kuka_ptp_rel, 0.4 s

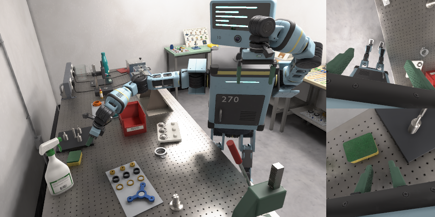R joints 87 84 -86 66 -120 66 72, 383 -815 86, 8 -55 -83, -98 -18 3, 34. L joints 141 2 -83 56 -60 115 -116, 432 2 478, 0 0 -100, 0 -100 0, 110. Torso joints 493. Base. Camera 1373 -177 833, -87 -18 -46, -18 98 -5

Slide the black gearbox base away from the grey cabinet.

R: PTP_REL {A1 -4.38, A2 6.03, A3 -0.85, A4 -4.73, A5 -2.86, A6 -14.79, A7 -5.03}
